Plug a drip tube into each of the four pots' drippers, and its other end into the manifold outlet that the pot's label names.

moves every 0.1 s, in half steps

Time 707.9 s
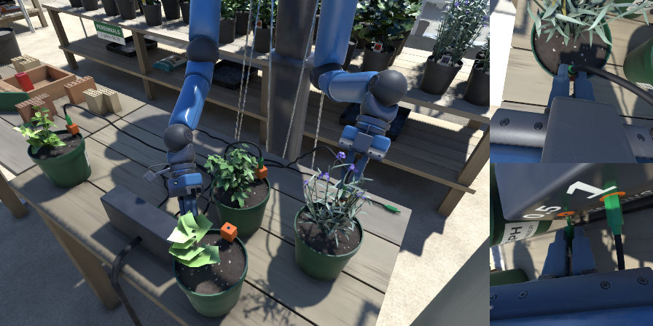C541 R466656364516569429434561544011e467588480 L556620364466579449417500556011e563600468

L500508500
L500510500
L500510500
L500508500501500499500
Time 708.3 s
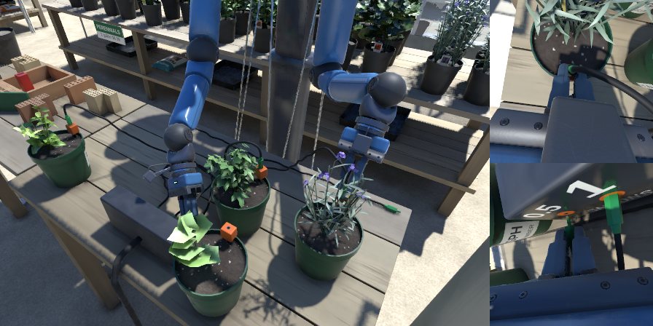C541 R466656364516568429434561544011e467588480 L556621364465578448417500556011e563600469

hold
hold
L500518500
L500530500
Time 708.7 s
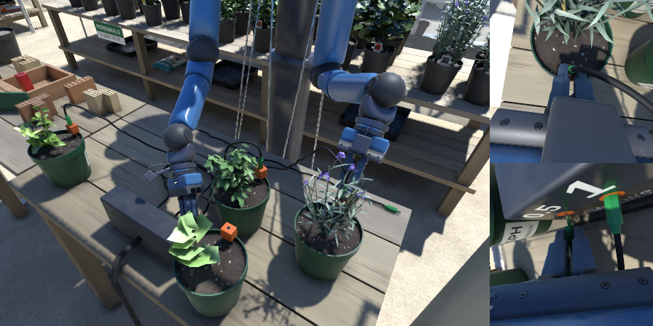C541 R466656364516568429434561544011e467588480 L556622364466578448417500556011e563600469

L500534500
L500540500
L500544500
L499544499
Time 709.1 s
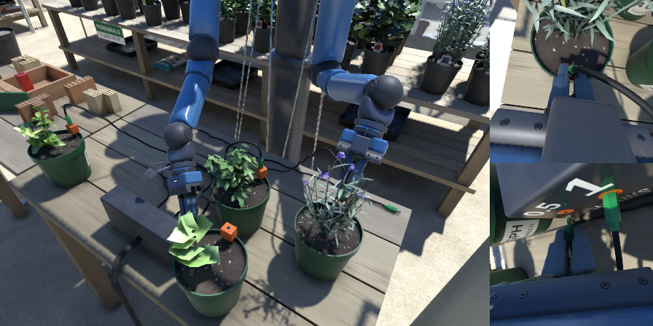C541 R466655365516568429434562544011e467588480 L556623364465576445417502555011e563600470

hold
L499538499
L500518500
L500502500
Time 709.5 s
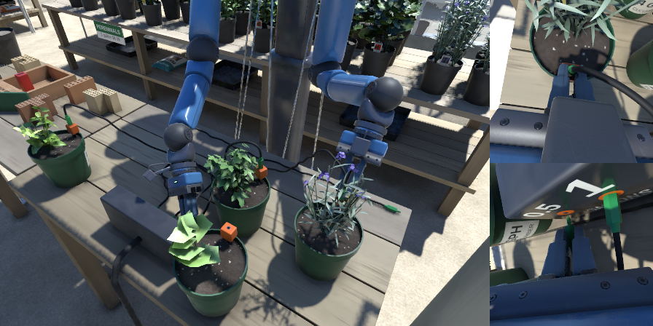C541 R466655364516568429434561544011e467588480 L556624364465577446417501555011e563600470

L500494500
L500490500
L500488500
hold
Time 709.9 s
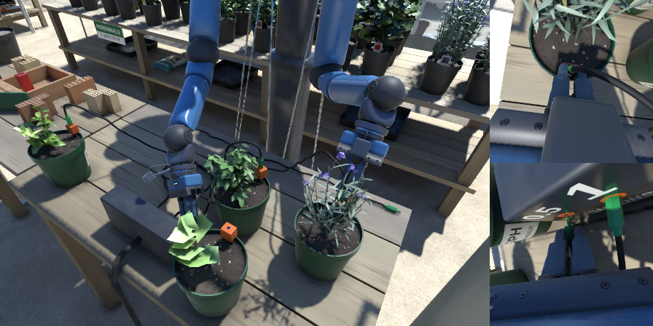C541 R466656363516569429434561544011e467588480 L555623363466580450417500556011e563600468

hold
hold
R499496501 L500494503499500501511
R499492501 L500500503500500500500
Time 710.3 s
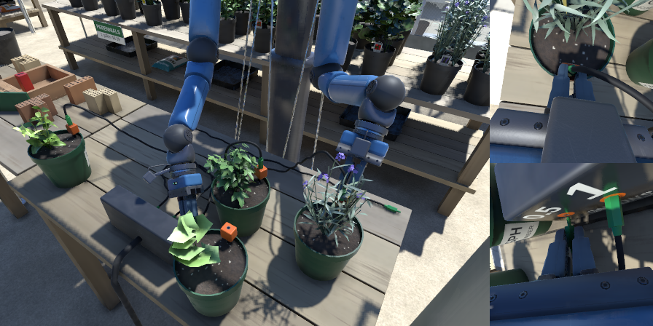C541 R466656364516569429434561544011e467588480 L555623363466580450417500556011e563600468

L500500503
R500498500
R497502497 L499498499
R496500493
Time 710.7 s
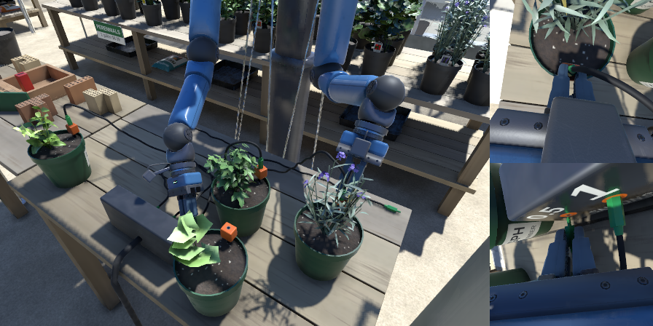C541 R466655363516569429434561544011e467588480 L556624363467580450417500556011e563600468

R494500492
R493500490
hold
R494500494500500500500
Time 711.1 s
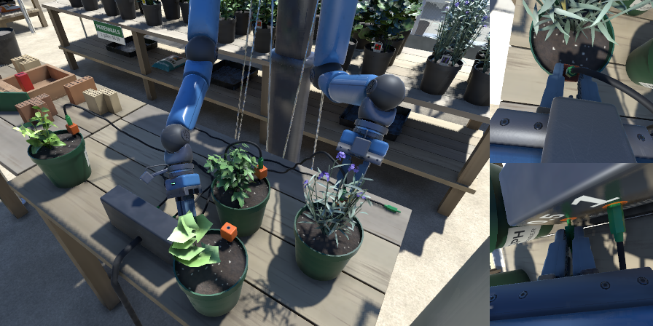C541 R465655362517569429434561544011e467586478 L555623363466580450417500556022e563600468

hold
hold
hold
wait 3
L497502497
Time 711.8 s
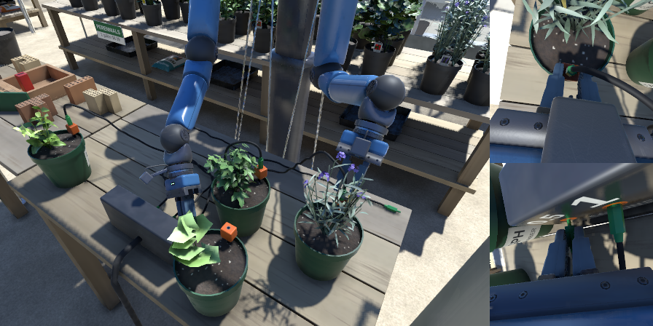C541 R465655362518569430434561544011e466586477 L555623363466580450417500556022e563600468

hold
hold
hold
R487498482496504501500
R479498470494506503500
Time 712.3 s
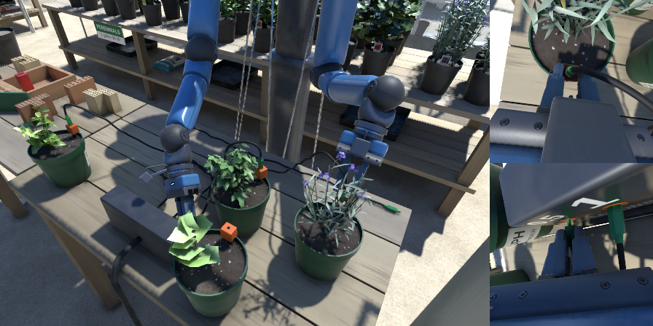C541 R465655362517568429435562544011e466586477 L555623363466580450417500556022e563600468

R474496466493506504500
R469496458493508504500
R467494456493508504500
hold
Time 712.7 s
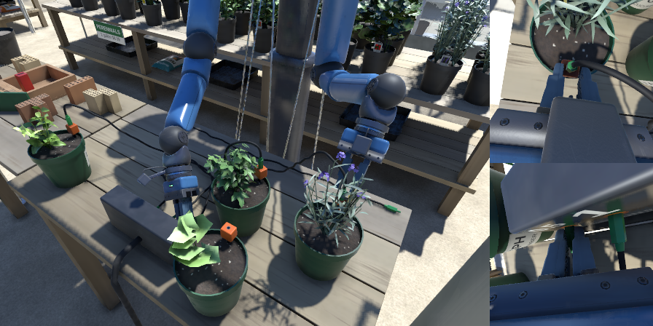C541 R464655361517568429434562544011e465583473 L556623364466579449417500556022e563600468

R471494463
R474494466
R487496482497504503500
R499498499500500500500
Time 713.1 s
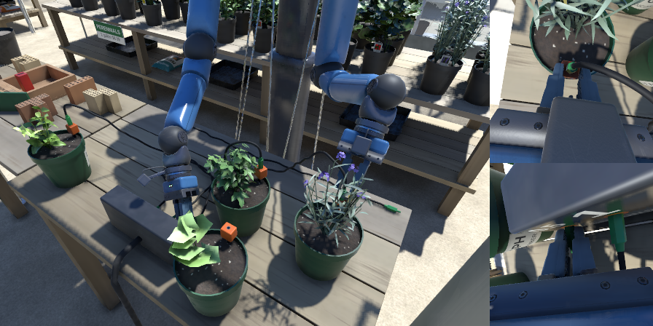C541 R464655361517569429434561544011e465584474 L556623364466579450417500556022e563600468

R504498507500500500500
R506500508
R506500508
hold
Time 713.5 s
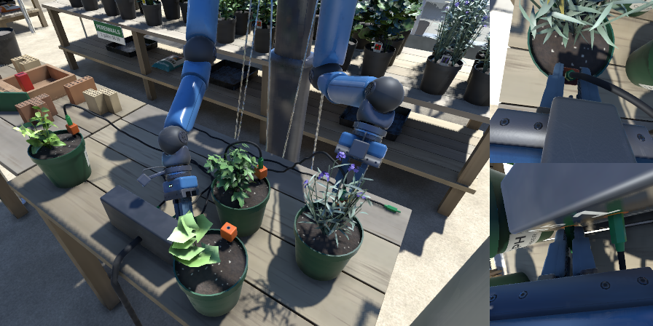C541 R464655361517568429435562544011e466586476 L554624362466580450417500556022e563600467

hold
hold
R503498506
R500500503501500499511
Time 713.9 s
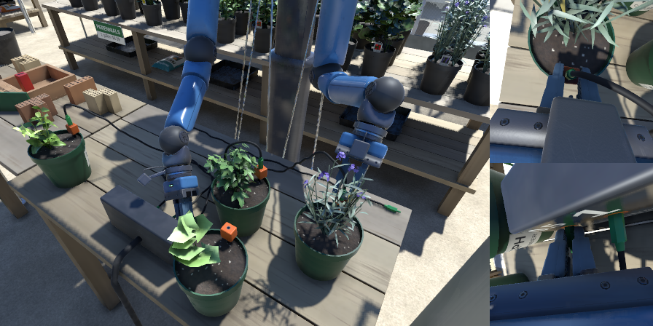C541 R464655361516568429434561544011e466586476 L555624363466580450417500556022e563600468

R499500501
hold
hold
hold
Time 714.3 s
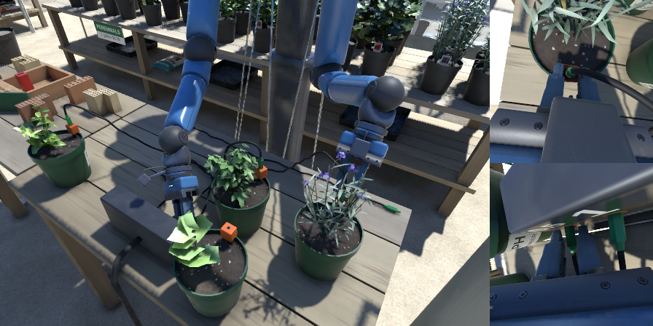C541 R464655361517569429435562544022e466585476 L555624363466580450417500556022e563600468

hold
R500496503 L501496504
R497482517 L507486510
R492466534 L513472518
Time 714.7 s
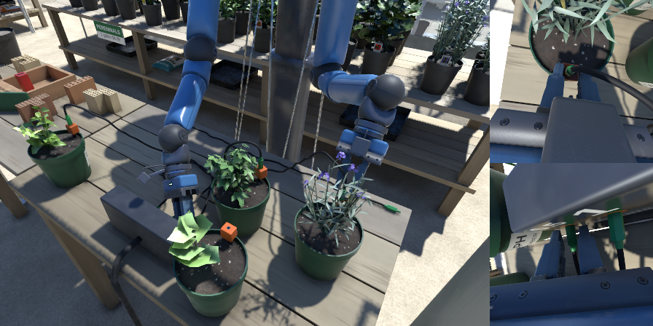C541 R464653362517569429435562544022e466587478 L556622364466580450417500556022e563600468

R485452550501506499500 L520462525500502494500
R478440560504512499500 L524458530500506489500
R474434569508518497500 L534460531501512479500
R471432578511522497500 L545464531501516470513
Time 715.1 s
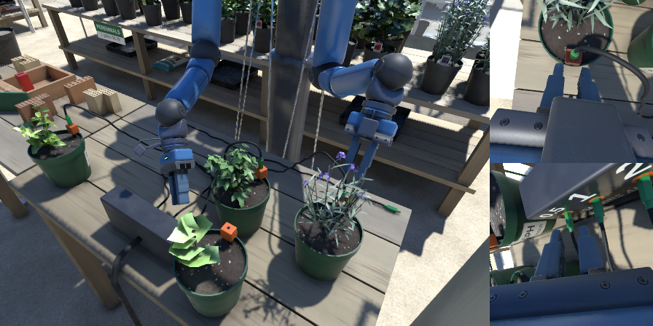C541 R459641375512571430440561552022e468595494 L561614370471583451420507560022e563600468

R468436586513526498500 L550470529503518466500
R467444591513530498500 L550478529505518463514
R465456598516532501500 L548490531507516462500
R467468605518534501500 L547500529510516465500
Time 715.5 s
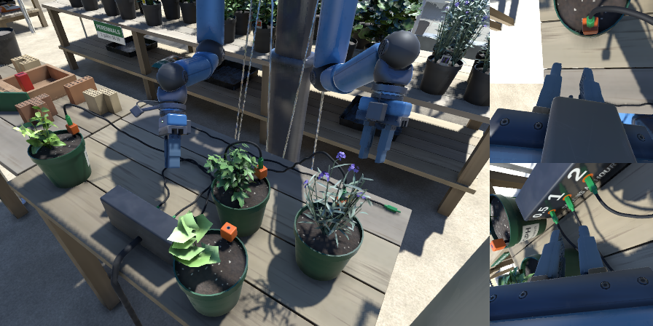C541 R452629395497577437453555569022e470599509 L572609376489589457433525570034e563600467

R467478611520536503500 L545514528512516465500
R467486613521536504500 L545524525512516465500
R468494615524538504500 L541532521515516465500
R470502616524538504500 L540538520517514466500
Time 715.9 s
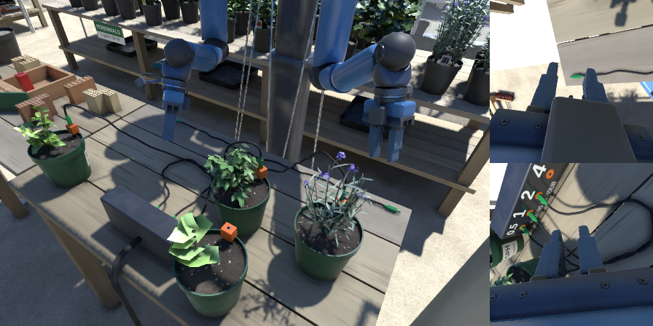C541 R445625420480586452474542587022e473600522 L582614382508594466450533580036e563600469

R470508616524538504500 L538544518518514467500
R471512618524540504500 L537546517518516467500
R474518618523538505500 L534548514518516467500
R477524618523538505500 L533552512518516467500
